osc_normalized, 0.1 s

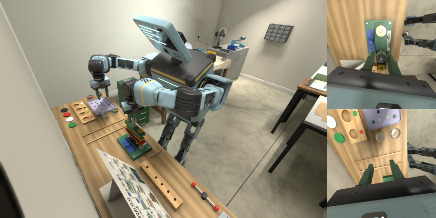R 414 -342 221, -1 -1 -100, -99 11 1, 46. L 407 -23 201, -1 -1 -100, -94 34 0, 35. Base. Camera 804 539 761, -62 -54 -58, -68 73 5

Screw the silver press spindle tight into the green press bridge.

[0.000, 0.000, 0.000, 0.000, 0.000, 0.000, 0.16, 0.007, 0.004, 0.000, 0.001, 0.000, -0.326, 0.58, 0.000, 0.000, 0.000]
